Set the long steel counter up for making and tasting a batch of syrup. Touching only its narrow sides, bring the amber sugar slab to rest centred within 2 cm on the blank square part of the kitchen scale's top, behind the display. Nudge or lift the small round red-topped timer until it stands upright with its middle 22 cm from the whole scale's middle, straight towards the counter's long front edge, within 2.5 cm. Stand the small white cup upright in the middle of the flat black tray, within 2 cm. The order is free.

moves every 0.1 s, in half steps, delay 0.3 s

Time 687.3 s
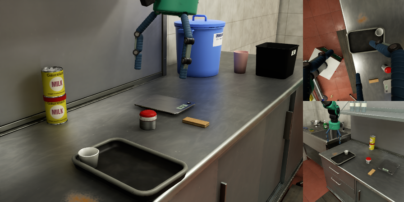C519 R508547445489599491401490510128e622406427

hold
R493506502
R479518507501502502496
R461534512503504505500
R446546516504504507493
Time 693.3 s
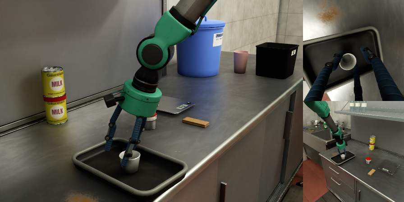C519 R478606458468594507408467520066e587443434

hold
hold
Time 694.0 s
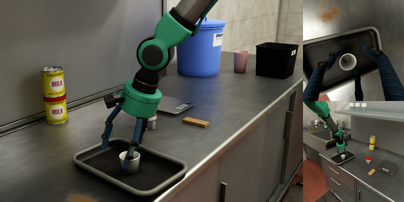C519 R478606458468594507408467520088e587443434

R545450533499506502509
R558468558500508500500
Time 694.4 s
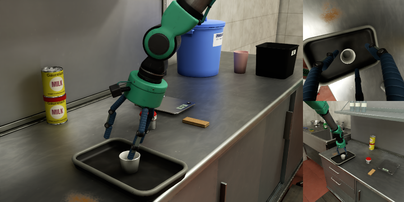C519 R482598460467594507408466521099e592437434

R570502592501512502500
R570500590501512502500
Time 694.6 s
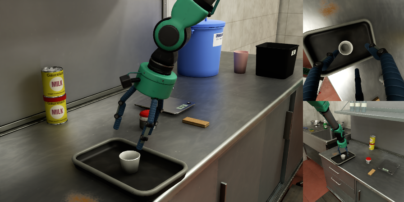C519 R491595469467594509409466525096e598432438

R570504592502512501497
R570502590502512501500
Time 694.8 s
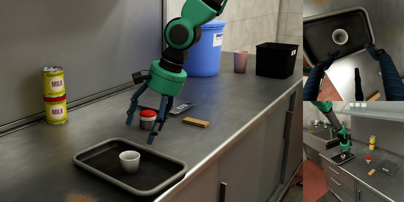C519 R498595479466594510411465529095e602430443

R568500590502514501500
R572504591502514501500
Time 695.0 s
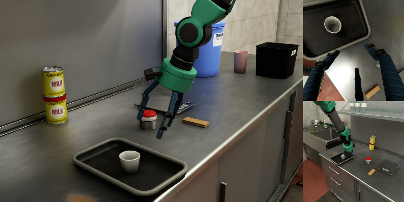C519 R506596488466593512413464533092e606429447

R570502590503514503496
R570500592503514503500
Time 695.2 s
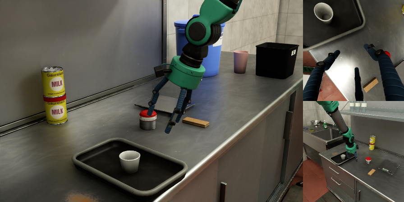C519 R511596495466593513414463535092e608428449

R572502593502514501500
R570502590502514501500
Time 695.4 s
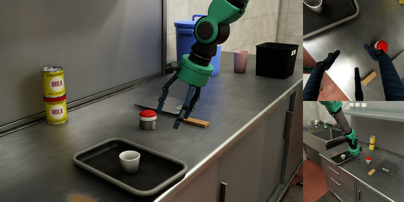C519 R520596507465593516417462540088e614427456

R571504588502514501497
R564502582504512501500
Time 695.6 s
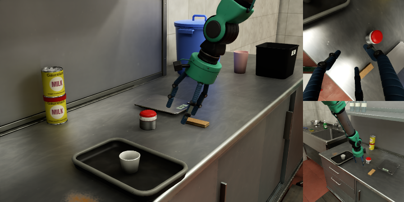C519 R527597517465592518419461544088e618427460

R554502573504512501500
R543500556
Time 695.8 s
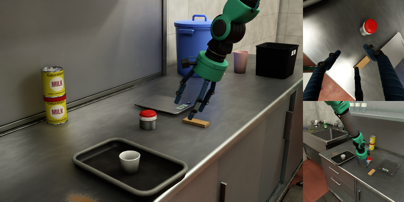C519 R535597526466592520422461548085e622428464

R531500538502506499500
R517502519
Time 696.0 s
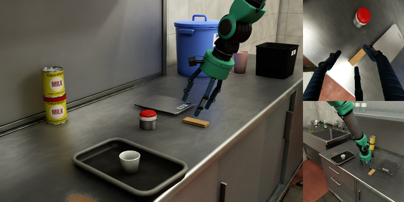C519 R539597532466592521423460550085e624428466

hold
hold
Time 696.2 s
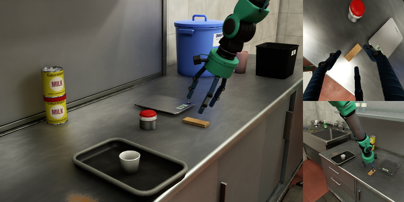C519 R544597538466591523425459552085e627428469

hold
R492516506500502500493
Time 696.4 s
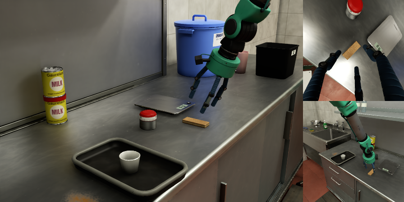C519 R545598539467591523425460552085e626428469

R484534512500502500481
R474556518500502500500
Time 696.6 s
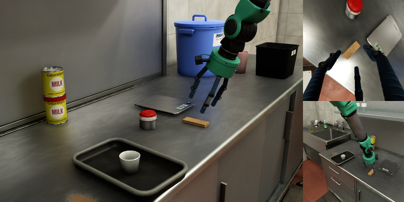C519 R545597539467591524425460552085e626428469

R472562519500504500473
R474554518
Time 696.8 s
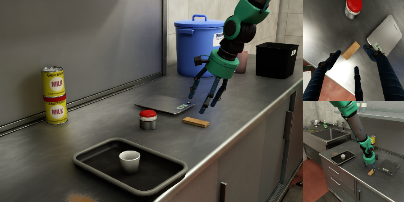C519 R543601540467592524426460553085e624431471

R482538514
R492520506
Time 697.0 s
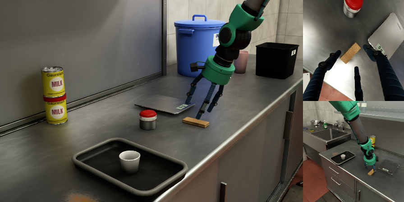C519 R541606542468592524426460554082e622433473

R498512501502498501480
hold
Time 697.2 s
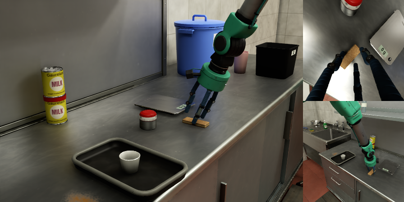C519 R538612544468592524426460555058e617440477

R498498499499500502500
hold
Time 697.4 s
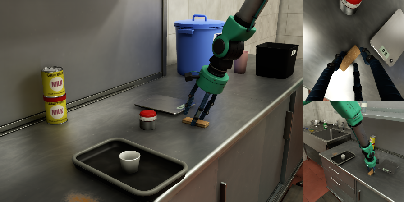C519 R538614544468592524426460554047e616441477

hold
hold
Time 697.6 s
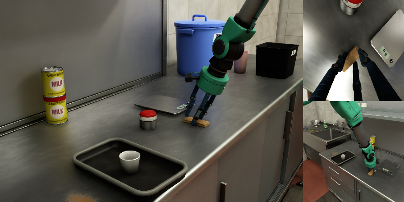C519 R538614544468591524426460554043e616441477

R502498501500500500505
hold
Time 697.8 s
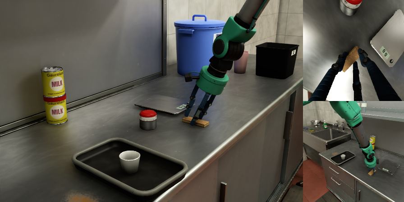C519 R538614544467591524426459554043e617442477

hold
hold
hold
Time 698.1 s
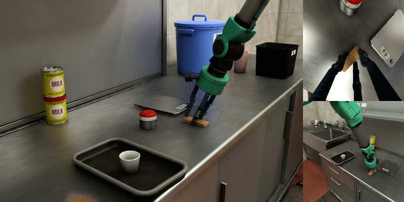C519 R538613544467591524426459554043e617442477

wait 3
R501486498
R501470498
R500456500
R502456501
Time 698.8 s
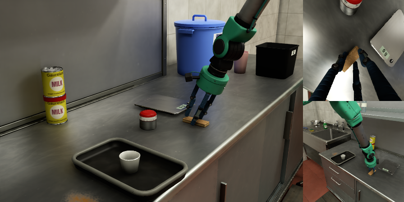C519 R538614544467591524426460554042e617442477

R499460502
R500470500
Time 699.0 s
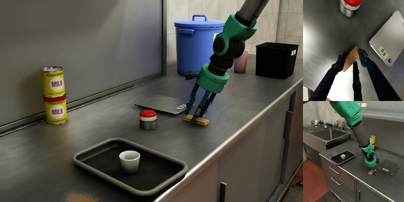C519 R538610544467591524426459554042e618438476

R500486500
hold
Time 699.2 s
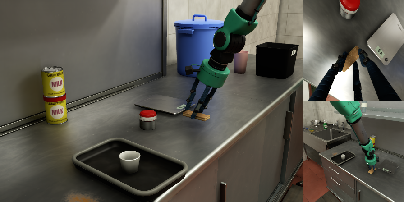C519 R538605544467591524426459554042e620435475

hold
hold
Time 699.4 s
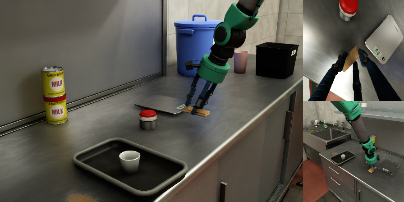C519 R538602544467591524426459554042e620434474

R500498500
R499498502
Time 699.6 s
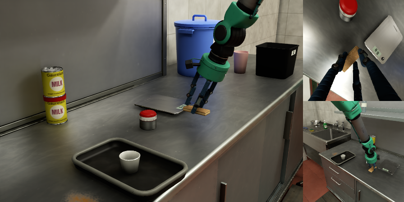C519 R538602544467591524426460554042e620434474

R491498516
R480498534
R465500559500502500500
R456500575
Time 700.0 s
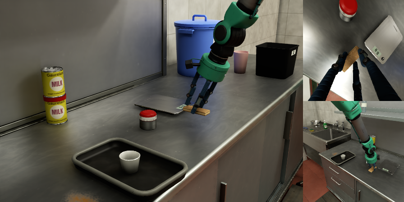C519 R538602544467591524426460554042e620434474

R448498587
R445498593
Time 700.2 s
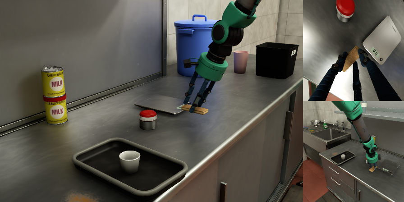C519 R536602548467591524426460554042e619435476

R441496598
R441500598
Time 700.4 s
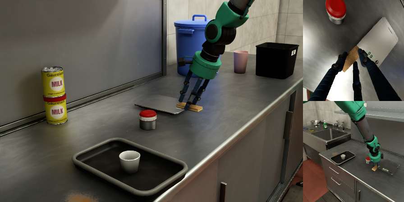C519 R531602555468592524427460555042e617439480

R441498598
R442500594
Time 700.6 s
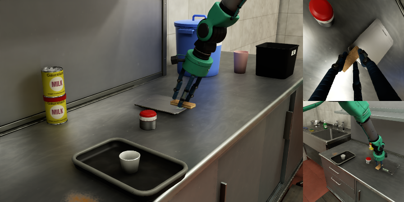C519 R525602565468592524426460555042e614444485

R453506580
R464516563
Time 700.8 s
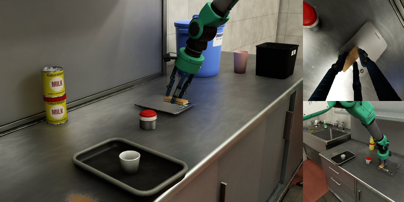C519 R519602575468592523426461555042e611450490

R480526536
R492530512
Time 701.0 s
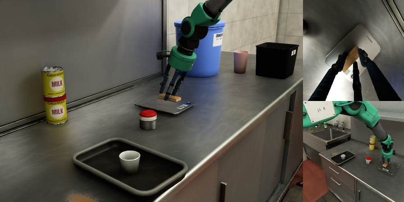C519 R513602586468592523426461555042e608458495

R498522499
R501510498502498501515
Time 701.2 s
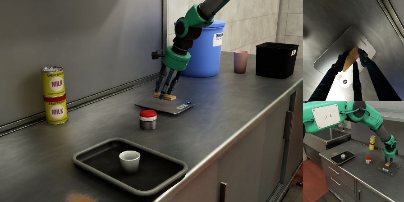C519 R509604592468592523426461555042e606464499

hold
R502502499500500500500
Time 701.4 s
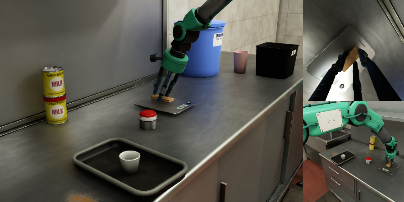C519 R508608594468592524427460555042e605468500

hold
hold
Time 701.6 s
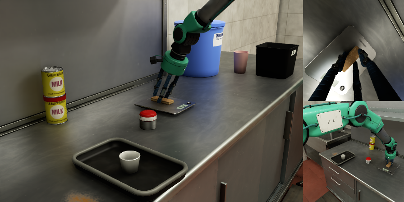C519 R508609594467591524426459554043e605469500

hold
R505482495500500500504
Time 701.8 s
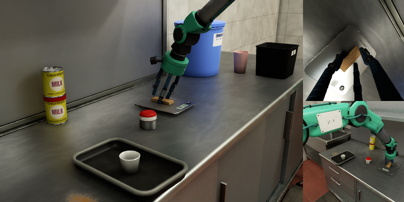C519 R508609594467591524426459554058e605469500

R511464489500500500512
R517444476
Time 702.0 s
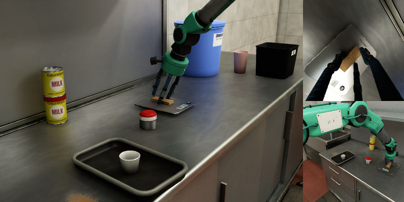C519 R508609594467591524426459554058e605469500

R516440459498500499508
R503454430497498497500
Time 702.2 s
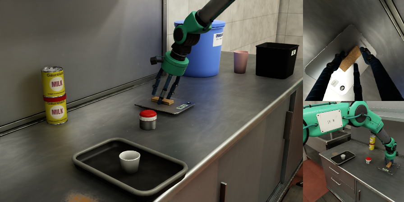C519 R509607593467591524426459554065e606465499

R489472407497498495508
R480488393495498495500
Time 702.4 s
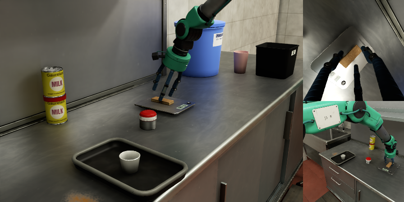C519 R510603592467591525427459554070e607462498

R480488393495496495508
R482488393495496495500
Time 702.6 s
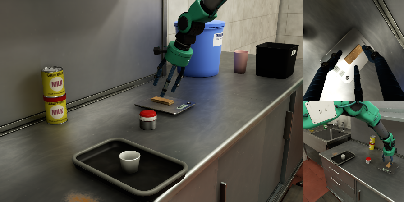C519 R511597585467591524426459554078e608455494

R480490393495496495508
R482490393495496495500
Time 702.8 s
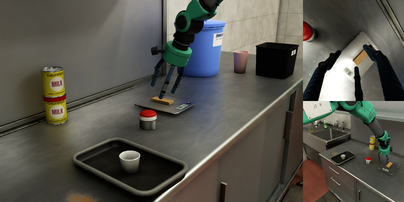C519 R509596571469592522425462554089e607449485

R482488395497496497505
R483492404497496497500
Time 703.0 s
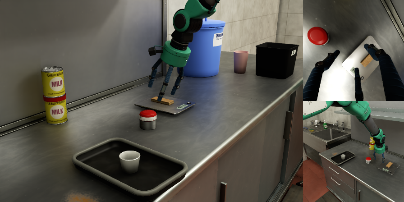C519 R507595560470593521424464553097e605445479

R485492419497496497503
R490494441497496497500
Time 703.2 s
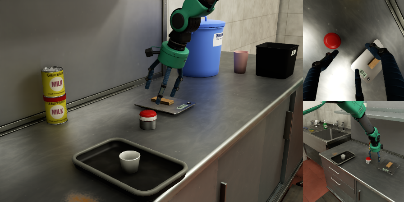C519 R505594549471594520422465553105e604442474

R493496459
R498496479
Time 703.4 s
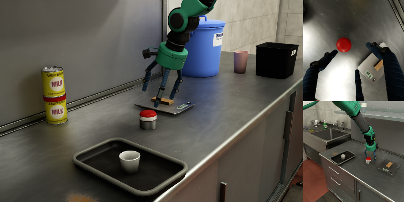C519 R503593539472594519422466552109e604439469

hold
hold
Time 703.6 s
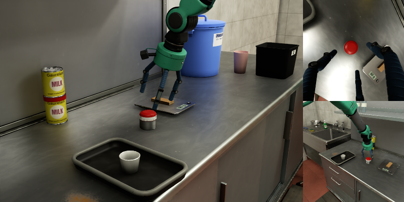C519 R502592534472594518421467551110e603439468

R500500500
hold
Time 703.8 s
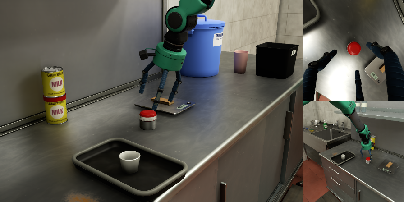C519 R502592532473595518420467551110e603438467

hold
R495512503501500498497
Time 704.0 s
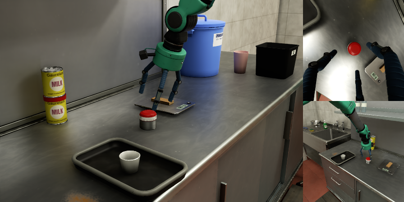C519 R502592532473595518420467551110e603438467

R490526506501500498494
R483542510
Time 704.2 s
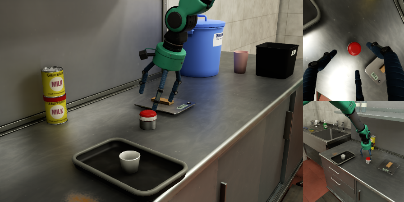C519 R502592532473595517420468551110e603438467

R480548513
R480552513499500502491
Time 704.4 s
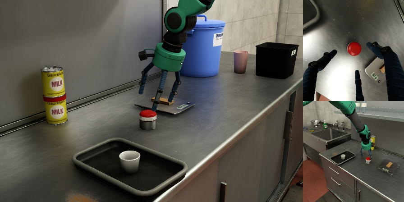C519 R501595532474595517420468551110e602440468

R480552511499500502482
R487538509
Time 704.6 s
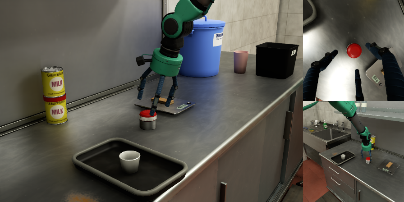C519 R499600533474595517420469551104e599445469

R490526506
R495514503502498501500
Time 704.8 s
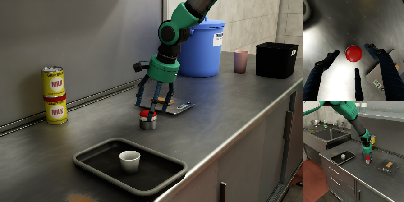C519 R497604534474595517420469551091e597447470

R498510501502498501474
hold
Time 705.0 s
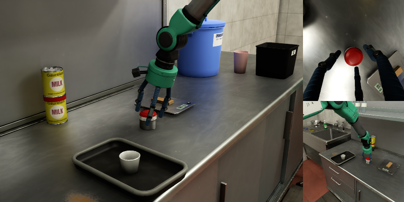C519 R496608535473595517420469551086e595452472

R500500500499502502500
hold
